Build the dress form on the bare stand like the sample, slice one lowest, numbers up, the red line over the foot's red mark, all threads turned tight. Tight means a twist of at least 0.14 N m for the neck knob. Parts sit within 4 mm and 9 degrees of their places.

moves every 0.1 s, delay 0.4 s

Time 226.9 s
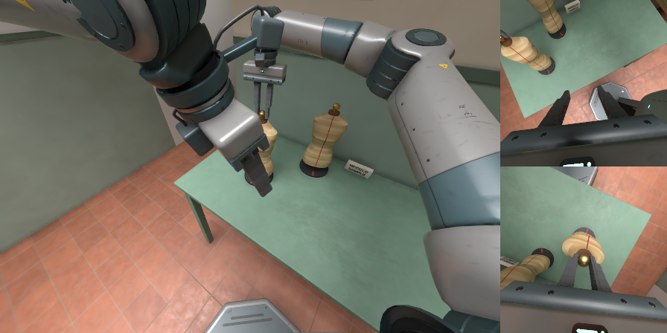C545 R511583397500600500417500556027e574524340 L501563303529593520556500417067e399497310

R501499499500572500500
R500499499500572500500
R500499499500572500500e494491498
R500499499500572500500
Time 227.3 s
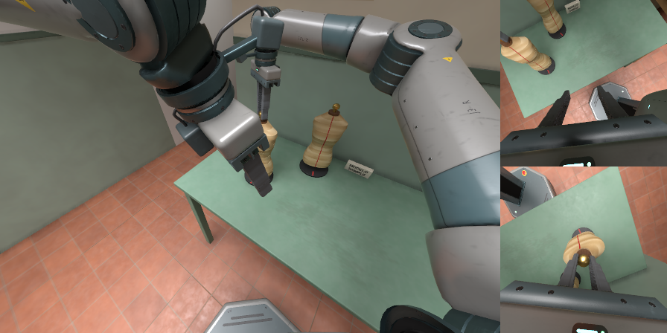C545 R511583397500600500484500599027e574522339 L501563303529593520556500417067e399497310

R500499499500572500500
R500499499500572500500
R500499499500572500500
R501500499500572500500e493490497
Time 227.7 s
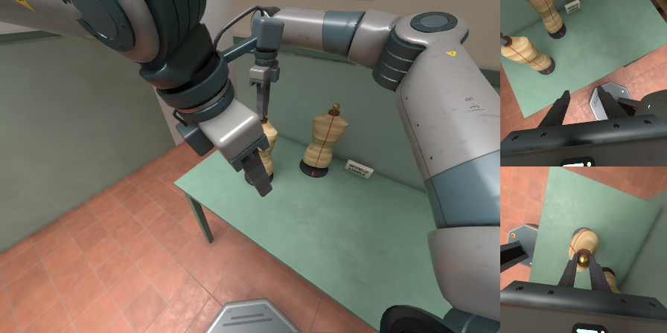C545 R511583397500600500561500579027e573519338 L501563303529593520556500417067e399497310

R500500499500572500500
R501500499500572500500
R500500499500572500500
R501500499500572500500
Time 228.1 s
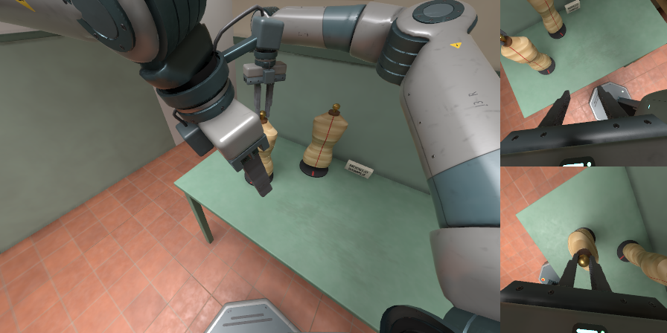C545 R511583397500600500598500520027e572516337 L501563303529593520556500417067e399497310

R501500499500572500500
R501500499500572500500
R501500499500572500500e489488496
R501500499500572500500
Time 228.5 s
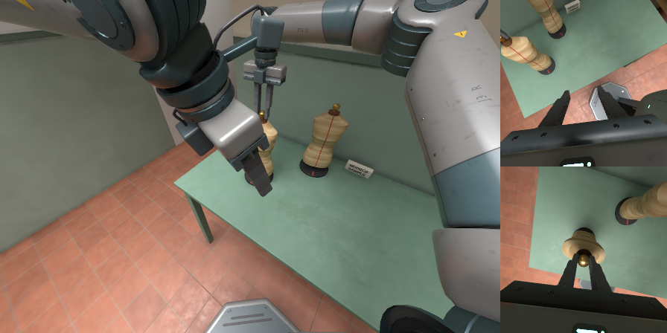C545 R511583397500600500575500434027e570511336 L501563303529593520556500417067e399497310

R501500499500572500500
R501500499500559500500
R501500499500538500500
hold
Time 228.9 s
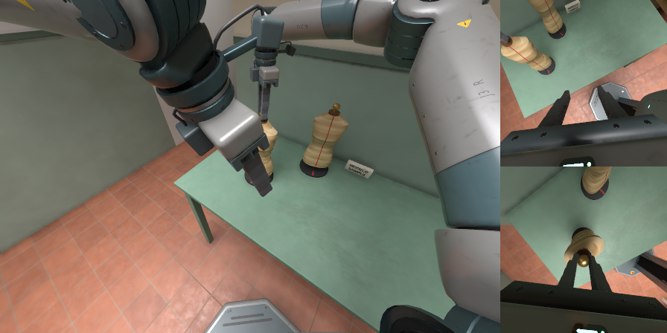C545 R511583397500600500514500401027e569508335 L501563303529593520556500417067e399497310

hold
hold
hold
R501500499500500500510
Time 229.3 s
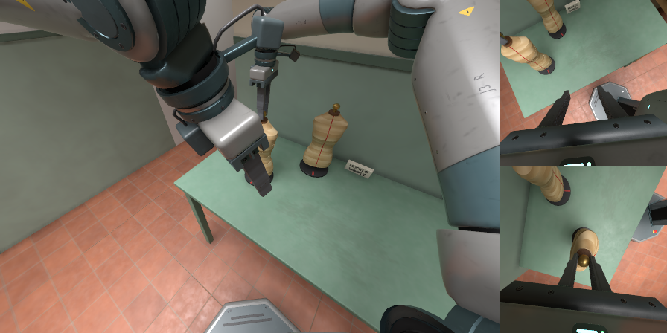C545 R511583397500600500453500412027e566504333 L501563303530593520556500417067e399497310

hold
hold
R500498499
R499498498500495500500
R499498498500477500500
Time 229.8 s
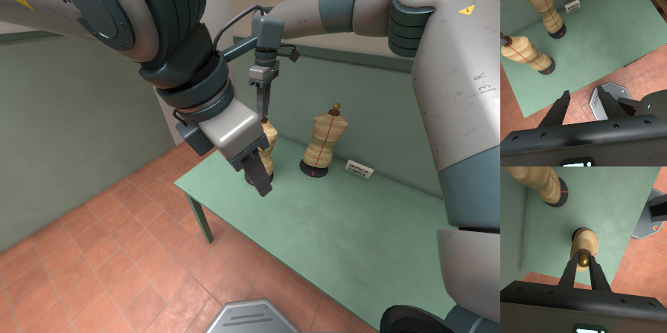C545 R511583397500600500452500413035e566504333 L501563303530593520556500417067e399497310

R500499498500455500500
R501499499500438500500
R501499500501431500500
R500499499501429500500
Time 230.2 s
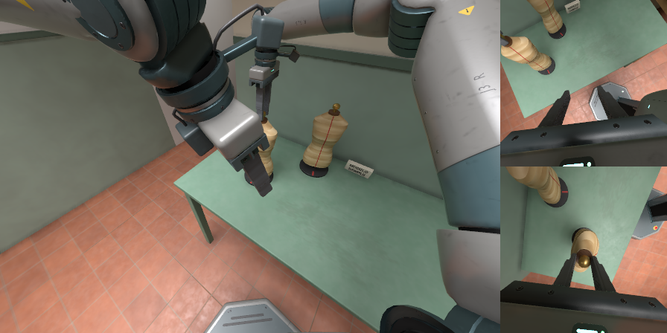C545 R511583397500600500452500412037e566504332 L501563303529593520556500417067e399497310

R500499499500429500500
R500499498500428500500e502514506
R500500499500428500500
R500499499500428500500
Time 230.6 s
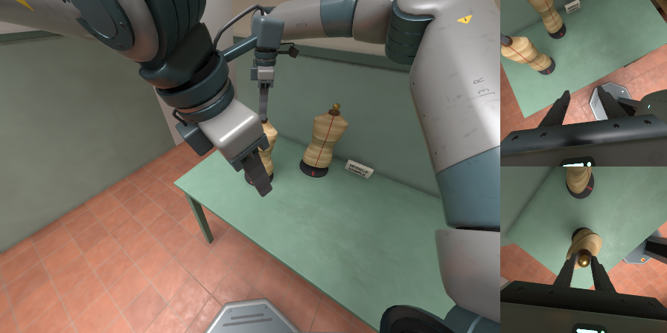C545 R511583397500600500518500402037e569508334 L501563303529593520556500417067e399497309

R500499499500428500500
R500499499500428500500
R500499499500428500500
R500499498500428500500
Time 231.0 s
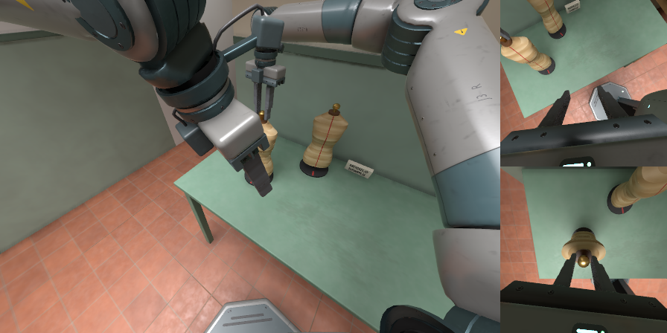C545 R511583397500600500578500438037e570511336 L501563303529593520556500417067e399497310

R500499498500429500500e500510504
R500499498500429500500
R500500499500428500500
R500499499500428500500
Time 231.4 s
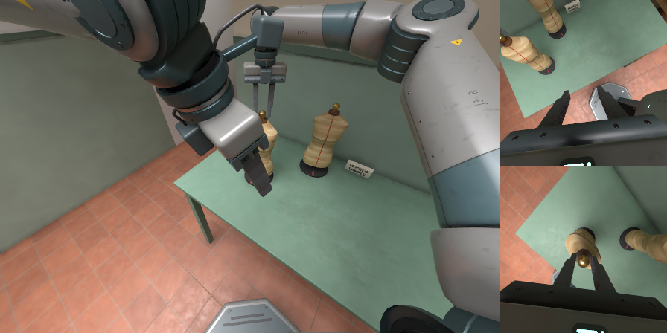C545 R511583397500600500597500524037e572517338 L501563303529593520556500417067e399497309

R500499499500432500500
R501499499500451500500
R500499498500473500500
hold
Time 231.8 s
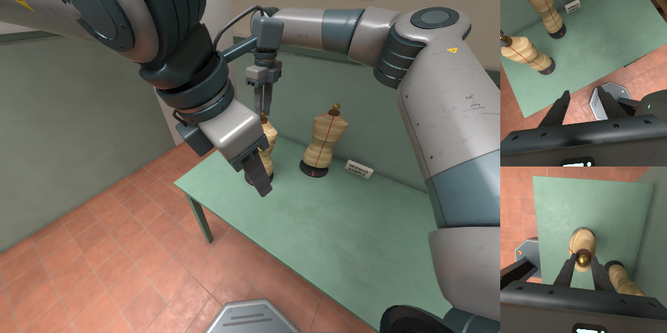C545 R511583397500600500558500581037e573519338 L501563303529593520556500417067e399497310

R500499498500497500463
hold
R500499499500500500500
hold
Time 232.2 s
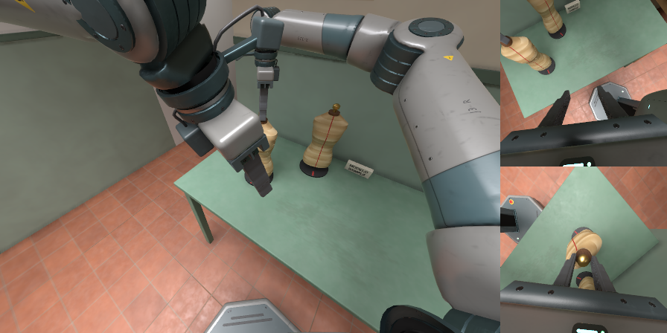C545 R511583397500600500500500600037e573522339 L501563303529593520556500417067e399497310

R500499499500504500500
R500499499500522500500
R500499499500544500500e495495499
R500499499500560500500
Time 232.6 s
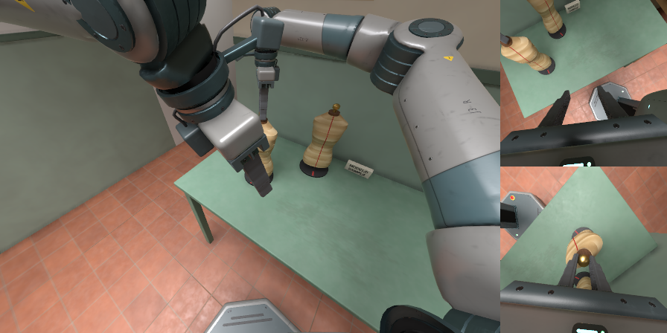C545 R511583397500600500497500600027e573522339 L501563303529593520556500417067e399497310

R500499499500567500500
R500499499500569500500
R500499499500570500500
R500500499500570500500e495490496
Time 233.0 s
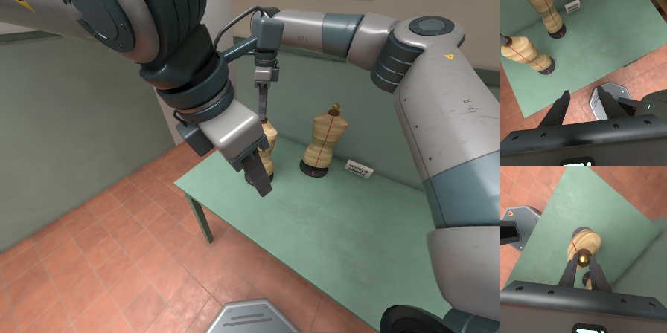C545 R511583397500600500534500594027e573520339 L501563303529593520556500417067e399497310

R500500499501570500500
R500500499501570500500
R500500500501568500500
R500500500500556500500
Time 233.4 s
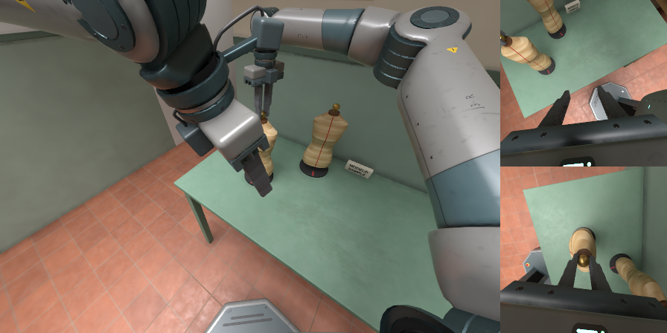C545 R511583397500600500591500542027e572517338 L501563303529593520556500417067e399497310

R501499500501541500500
R501499500501529500500
R501499500501524500500
R501499500501523500500
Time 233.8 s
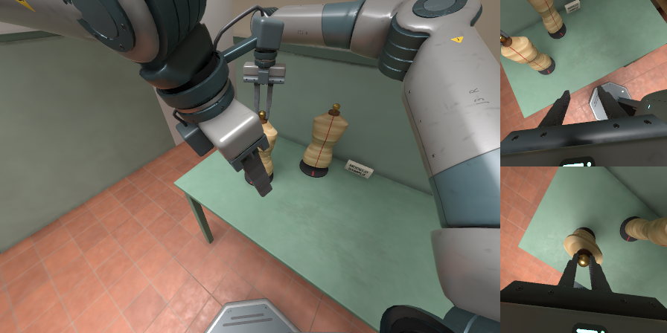C545 R511583397500600500595500468027e571514337 L501563303529593520556500417067e399497310

R501499500501523500500
R501499500501523500500
R501499500500523500500
R501499499501523500500
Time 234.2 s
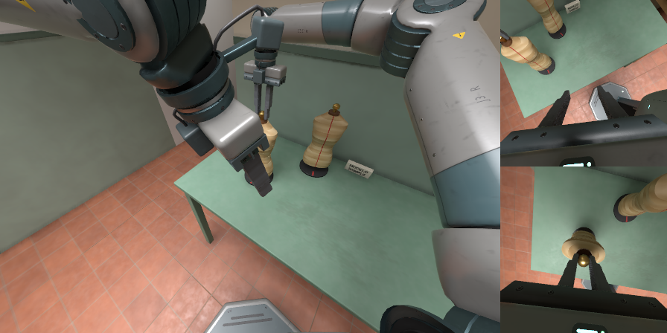C545 R511583397500600500580500440027e571512336 L501563303530593520556500417067e399497310

R501499499501523500500
R501499499501523500500
R501499499500522500500
R501499499500518500500
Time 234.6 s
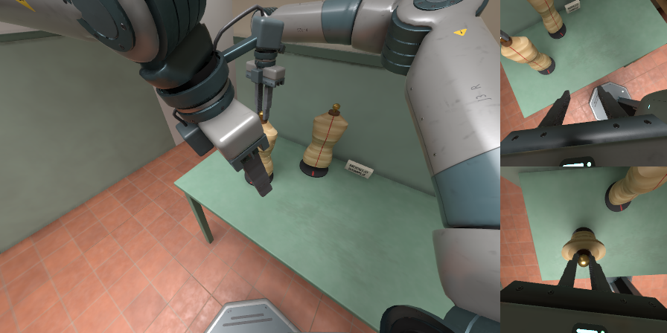C545 R511583397500600500562500422027e570511336 L501563303529593520556500417067e399497310

R501499499500514500500
R500499499500498500500
hold
hold
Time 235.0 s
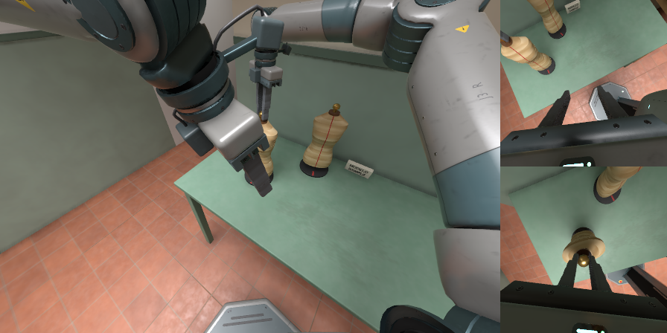C545 R511583397500600500542500409027e570510335 L501563303530593520556500417067e399497310

hold
hold
R501499499500500500500
R501499498500502500521
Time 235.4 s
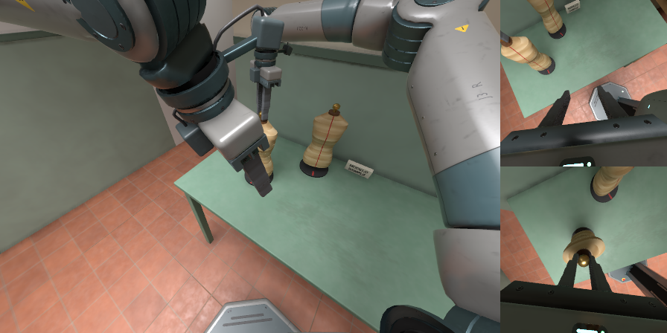C545 R511583397500600500542500409027e570510335 L501563303529593520556500417067e399497310

hold
hold
hold
R500497499
R500490499
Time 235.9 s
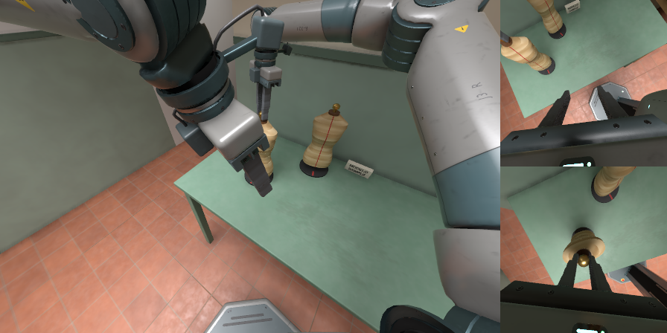C545 R511583397500600500541500409046e570510335 L501563303529593520556500417067e399497310

R500479498
R502463492
R504451483
R510451465
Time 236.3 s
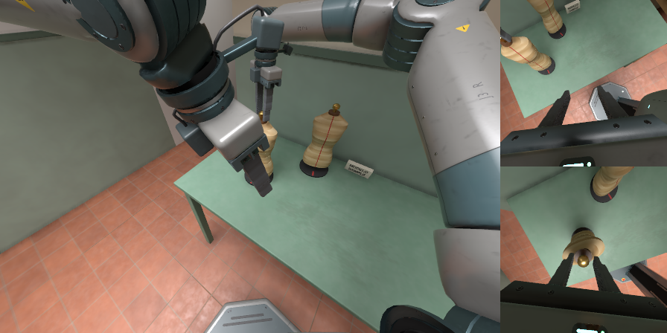C545 R511583397500600500541500409048e570510335 L501563303529593520556500417067e399497310

R516459447
R522473434
R523484431e548474471
R519492441
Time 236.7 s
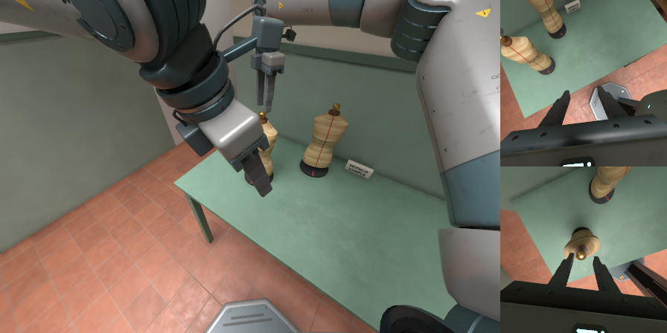C545 R512570393500600500541500409048e572503331 L501563303530593520556500417067e399497309

R514496455
R507498473
R503499487
hold
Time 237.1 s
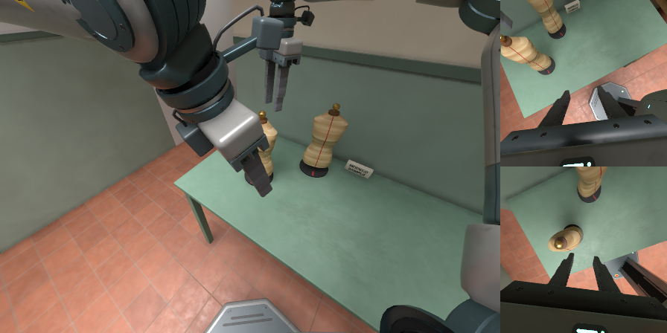C545 R519563373500600501541501409048e587493321 L500563303530593520556500417067e399497310

hold
hold
hold
hold
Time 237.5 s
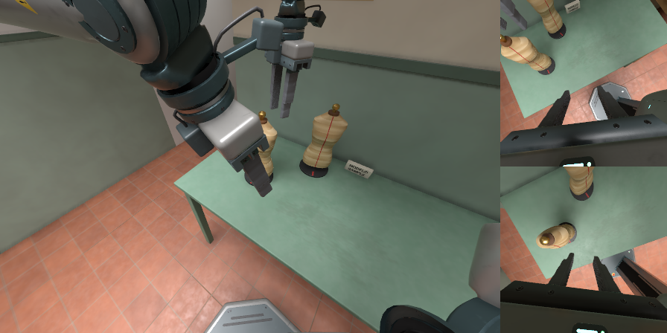C545 R521562366500600500541500409048e591492319 L501563304530593520556500417067e399497310

hold
hold
hold
hold
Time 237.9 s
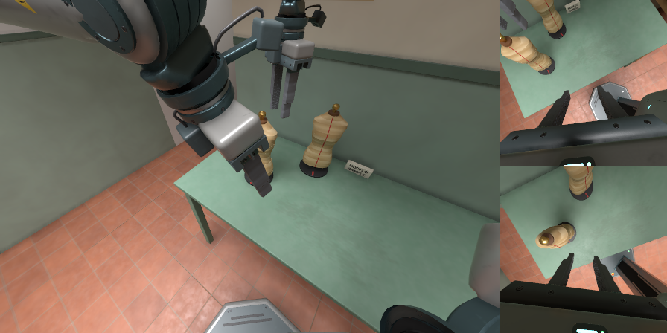C545 R521562366500600500541500409048e591492319 L501563303529593520556500417067e399497310

hold
hold
hold
hold
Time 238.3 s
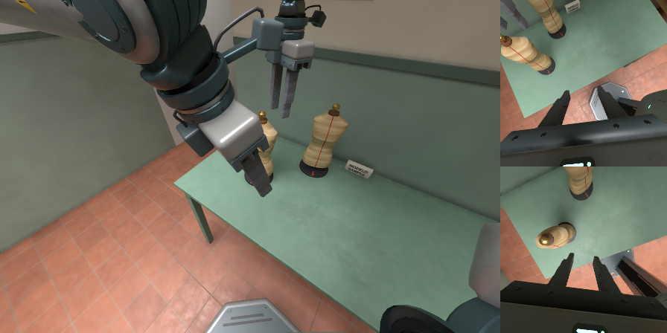C545 R521562366500600500541500409048e591492319 L501563303529593520556500417067e399497310

done
